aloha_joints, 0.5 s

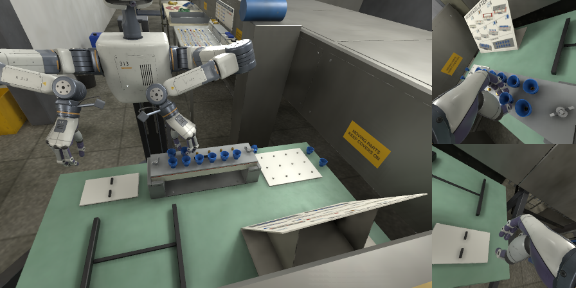R joints 114 52 -111 129 64 -85 101, 486 -208 165, -1 1 -100, 92 -38 -1, 26, tips 15 27 125, 24 67 125, 6 68 125, -10 40 66, -21 39 60. L joints 111 30 -112 119 75 -99 136, 489 148 145, 0 0 -100, -64 -77 0, 21, tips 15 -29 124, 23 -65 125, 4 -66 125, -10 -43 56, -22 -42 51. Torso joints 632. Base. Camera 1084 97 690, -73 21 -65, 24 97 5
[1.937, 0.521, -1.950, 2.070, 1.316, -1.724, 2.373, 0.22, 0.015, -0.029, 0.124, 0.023, -0.065, 0.125, 0.004, -0.066, 0.125, -0.010, -0.043, 0.056, -0.022, -0.042, 0.051, 1.986, 0.903, -1.938, 2.256, 1.114, -1.484, 1.770, 0.27, 0.015, 0.027, 0.125, 0.024, 0.067, 0.125, 0.006, 0.068, 0.125, -0.010, 0.040, 0.066, -0.021, 0.039, 0.060, 0.632, 0.000, 0.000, 0.000]

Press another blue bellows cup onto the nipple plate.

[1.918, 0.517, -1.961, 2.065, 1.296, -1.715, 2.381, 0.06, 0.018, -0.066, 0.107, 0.021, -0.046, 0.118, 0.005, -0.046, 0.115, -0.010, -0.043, 0.056, -0.022, -0.042, 0.051, 1.985, 0.900, -1.939, 2.251, 1.115, -1.483, 1.768, 0.27, 0.015, 0.026, 0.124, 0.024, 0.067, 0.125, 0.006, 0.068, 0.125, -0.010, 0.041, 0.065, -0.021, 0.040, 0.060, 0.632, 0.000, 0.000, 0.000]
